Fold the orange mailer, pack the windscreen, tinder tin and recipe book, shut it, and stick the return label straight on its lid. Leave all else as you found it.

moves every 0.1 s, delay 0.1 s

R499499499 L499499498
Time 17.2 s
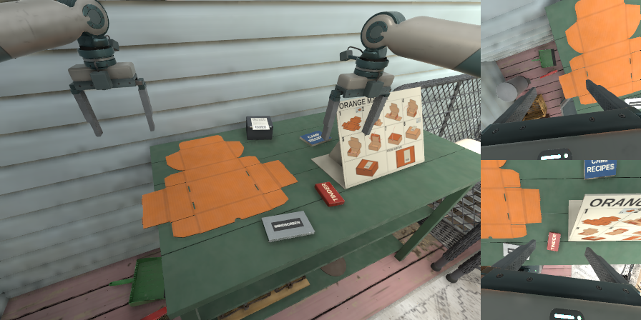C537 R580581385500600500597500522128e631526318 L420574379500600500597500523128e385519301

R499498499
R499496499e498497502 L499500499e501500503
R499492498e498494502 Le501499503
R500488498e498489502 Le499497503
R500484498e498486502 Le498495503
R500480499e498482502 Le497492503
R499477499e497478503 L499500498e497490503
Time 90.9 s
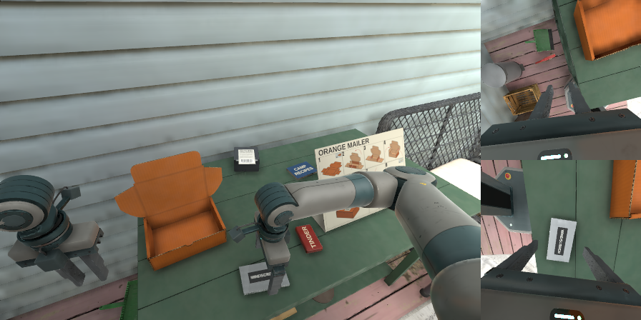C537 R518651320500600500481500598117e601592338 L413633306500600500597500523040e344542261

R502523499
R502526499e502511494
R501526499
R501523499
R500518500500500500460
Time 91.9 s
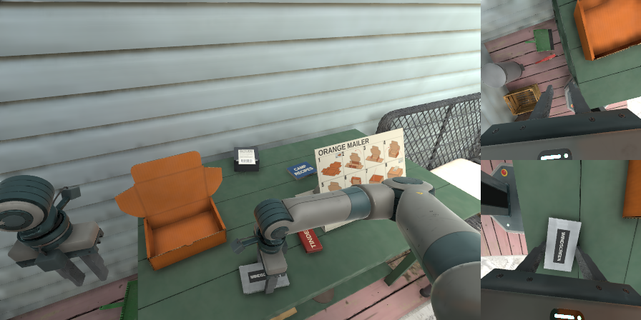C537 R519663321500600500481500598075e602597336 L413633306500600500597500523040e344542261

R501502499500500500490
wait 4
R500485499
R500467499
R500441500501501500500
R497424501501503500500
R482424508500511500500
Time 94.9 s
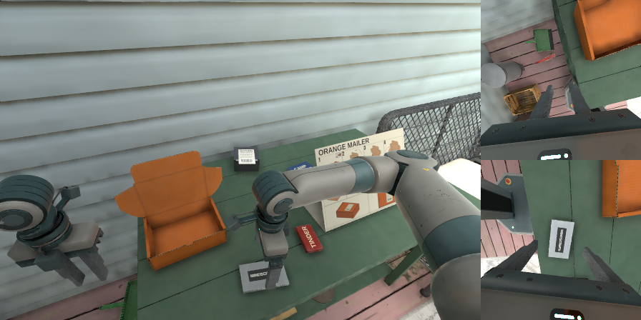C537 R517644321500600500485500599117e599582342 L413633305500600500597500523040e344542261

R502517498500499500500
hold
hold
hold
hold
R501504500
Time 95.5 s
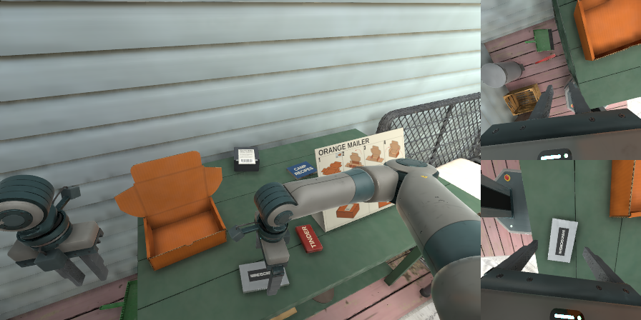C537 R518651320500600500484500599117e600586340 L413633306500600500597500523040e344542261

R501510501
R501517502
R500522502
R500526502
R501527501
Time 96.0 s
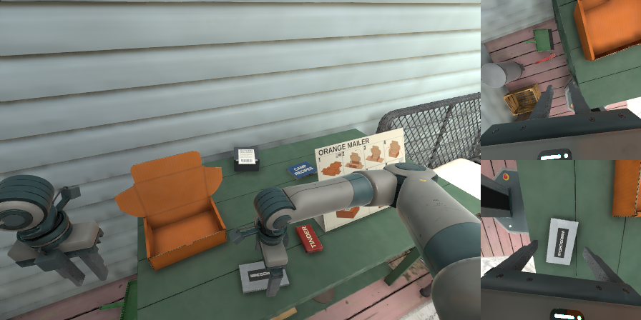C537 R518657321500600500484500599117e601590339 L413633306500600500597500523040e344542261

R501524500
R501518500
R500511499
R501505499501500500460
R500502499501500500460
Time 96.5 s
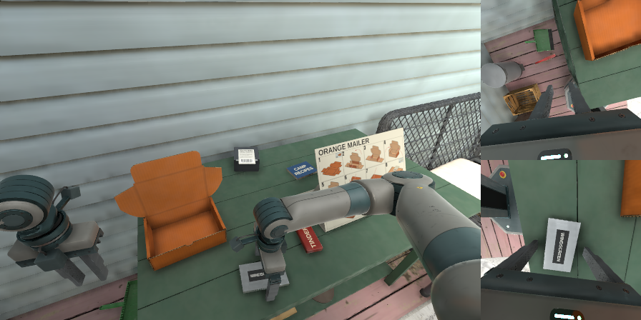C537 R518664321500600500484500599116e601594337 L413633305500600500597500523040e344542261

R501500499501500500460
R501500499500500500460
R501499499500500500460
R501500499500500500490
R501500499500500500490
R501499499500500500490
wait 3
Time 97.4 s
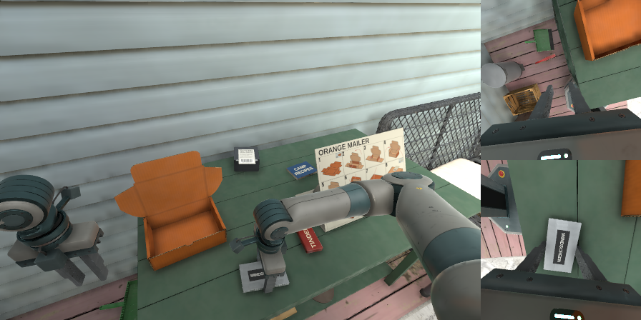C537 R518664321500600500484500599075e601594337 L413633305500600500597500523040e344542261

hold
R500483499
R500465499
R499441500
R496425501500502500500e492455518
R483424508500511500500e477454522
R465433516500521500500e459460525
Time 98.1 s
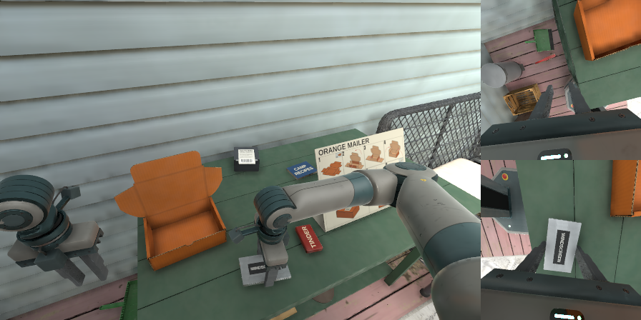C537 R518647322500600501485499599075e599583341 L413633305500600500597500523040e344542261

R445455526500533500500e443473526
R430475533500541500500e430488523
R421491537500546500500e425497519
R417498538500549501500
R416501539501550501500
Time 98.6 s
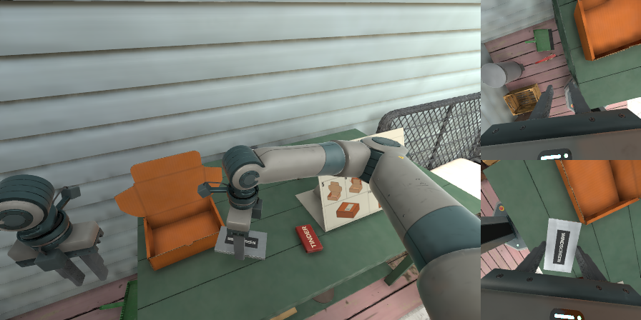C537 R499634331501600500523500597075e581577349 L413633305500600500597500523040e344542261

R416502539501550501500
R416503540501550501500
R419505539502549501500
R434510532502540501500
R453515523502529501500
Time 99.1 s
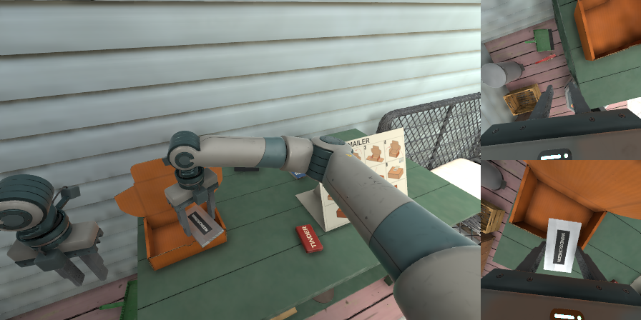C537 R465635347501600499581500559075e546578350 L413633305500600500597500523040e345542261

R473513513502517501500
hold
hold
R500501500
hold
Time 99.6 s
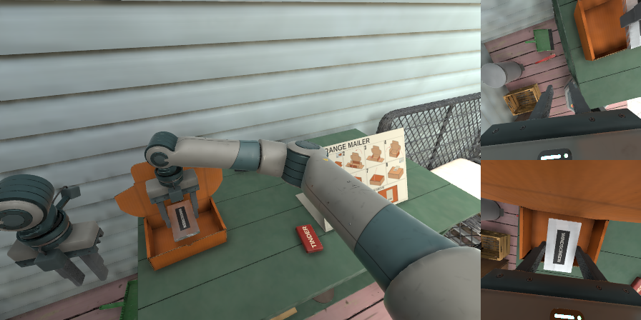C537 R455639351500600500591500541075e540580349 L413633305500600500597500523040e345542261

hold
R500504504
R498511507500500501500
R498521508
R499529507
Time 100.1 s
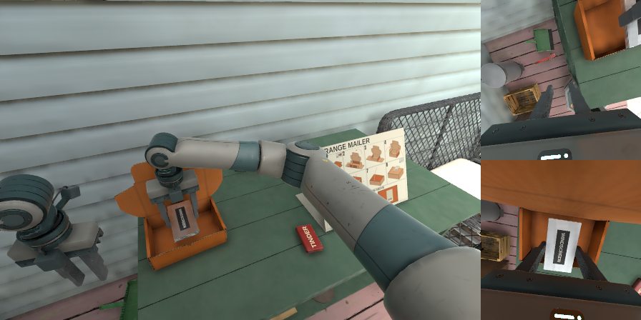C537 R454641353500600500591500541075e539581348 L413633305500600500597500523040e345542261

R500534504
R500537501
R501538500500500500500
R501538499e498518494
R501533499
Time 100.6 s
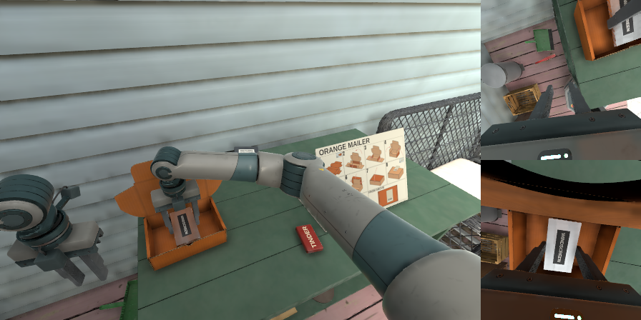C537 R454654354500600500591500541075e539589346 L413633305500600500597500523040e345542261

R501526499500500500514
hold
hold
R501502500
hold
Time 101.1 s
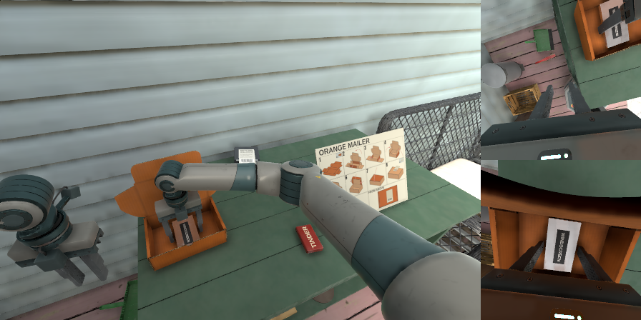C537 R454663354500600500591500541089e539592345 L413633305500600500597500523040e345542261

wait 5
R502499499
hold
hold
hold
R502482498
R503464496
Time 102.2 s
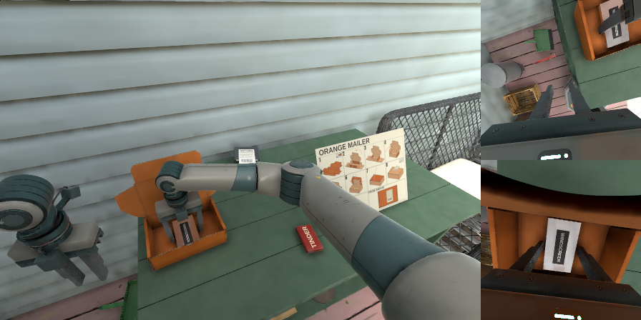C537 R454663354500600500591500541089e539592345 L413633305500600500597500523040e345542261

R504440493
R510426491
R526426491500501500500e522462513
R546436492500503500503
R567458494500504500500
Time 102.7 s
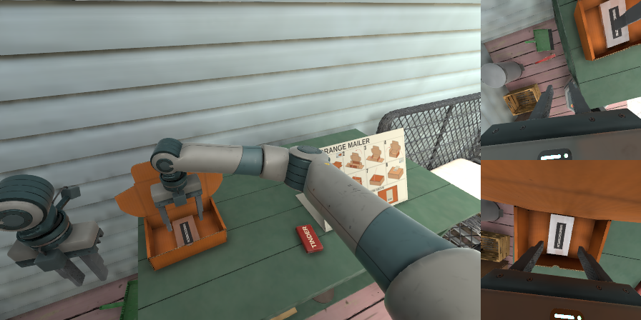C537 R460639352500600501591500540092e545580350 L413633305500600500597500523040e345542261

R582477496499505500500
R591492497499505500500
R595499498499505499503
R596502498499506499500
R596503498499506499500
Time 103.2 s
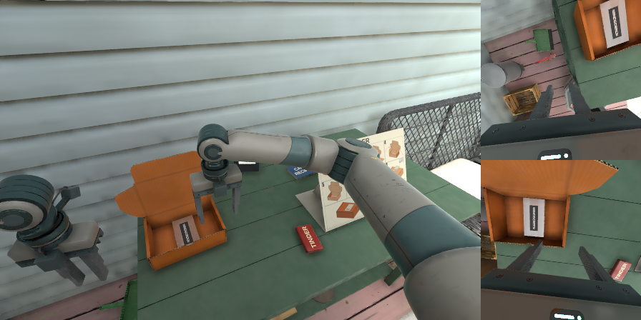C537 R491633351499600501594501535095e576579349 L413633305500600500597500523040e344542261

R596503498499506499500e592498474
R597504498499506499503e591494468
R597504497499506499500
R596503497499506499500
R595502498499505499500
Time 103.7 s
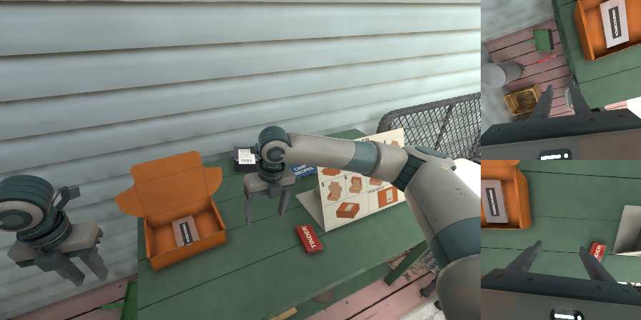C537 R527635351499600500596501527098e610578337 L413633305500600500597500523040e344542261

R593505498500505500500
R584519498500505500500
R572534498500505499503
R549543498500503499500
R528543499
